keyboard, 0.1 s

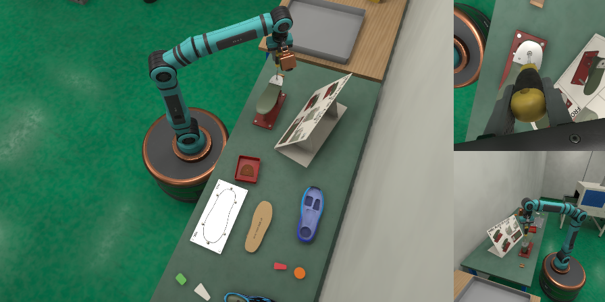R 127 1265 1079, 0 100 -1, 99 1 16, 31. Base. Camera 1588, -8 90 43, 100 9 0

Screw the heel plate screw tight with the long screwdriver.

> d1 q11 x10
